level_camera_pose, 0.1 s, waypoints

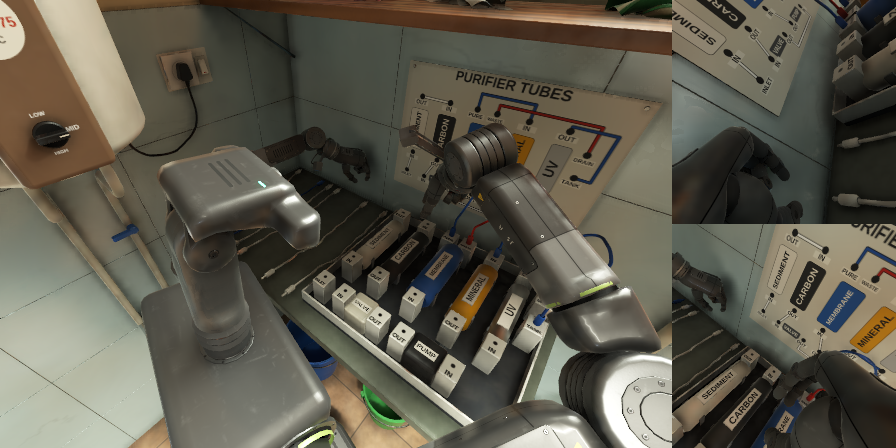R 189 375 497, -20 97 14, 46 -4 89, 30, tips 15 24 124, 24 70 126, 7 69 125, -10 41 66, -21 39 60. L 84 559 901, 32 92 21, -94 29 15, 13, tips 15 -27 124, 15 -67 126, 7 -43 74, -10 -40 66, -21 -39 59. Base. Camera 1569, 0 65 76, 100 0 0
R547594374480597514546496589030t500500500i500500500m500500500r500500500l500500500 L521640475532592521406529515013t500500500i500500500m500500500r500500500l500500500 B500500500

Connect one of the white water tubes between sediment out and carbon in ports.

R522617379473596511534499594031t500499501i500500499r500500499 L501645492539581544415514550013t501499500m500500499 B500501500
